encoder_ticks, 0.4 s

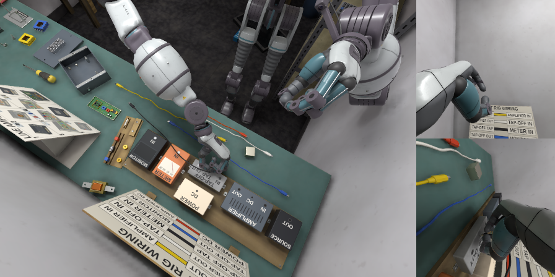R joints 94 37 -113 97 7 -18 18, 771 -33 859, 73 -2 -68, 2 100 -1, 0, tips 24 42 134, 27 68 136, 8 56 79. L joints 50 29 -23 134 10 -64 62, 688 69 1311, 68 -51 -52, -69 -21 -70, 5, tips 24 -40 133, 27 -77 135, 8 -54 93. Torso joints 528. Base. Camera 908 -16 1650, -32 -9 -94, -33 94 3
3118,2473,762,3146,2127,1842,2257,0,24,42,134,27,68,136,8,56,79,2620,2376,1785,3571,2163,1317,2751,5,24,-40,133,27,-77,135,8,-54,93,528,0,0,2048

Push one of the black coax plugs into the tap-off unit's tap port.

3259,2386,591,3105,2320,1890,2252,0,26,53,129,29,57,131,9,56,78,2621,2374,1783,3571,2161,1315,2751,5,24,-39,134,26,-77,135,9,-54,93,528,0,0,2048
